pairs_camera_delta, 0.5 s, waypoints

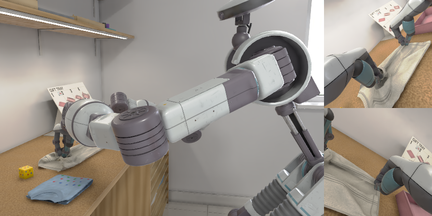R -363 157 1398, -22 94 25, -92 -29 28, 0, tips 20 46 153, 28 61 154, 5 59 154. L -410 183 1193, -17 92 34, 67 36 -65, 0, tips 14 -44 153, 28 -52 151, 5 -61 154. Base. Camera 428, 0 -98 -17

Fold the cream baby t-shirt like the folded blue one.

R: position x=-7 y=+0 z=+3 rotation rx=+0.0 ry=+0.0 rz=-0.2 thumb thumb_x=+4 thumb_y=+22 thumb_z=-9 index index_x=+1 index_y=-16 index_z=-7 middle middle_x=+1 middle_y=-7 middle_z=-3 | L: position x=+18 y=+0 z=-9 thumb thumb_x=+9 thumb_y=-25 thumb_z=-8 index index_x=+0 index_y=+7 index_z=-4 middle middle_x=+1 middle_y=+7 middle_z=-4 | base forward=+0 left=+0 turn_left=+0.0
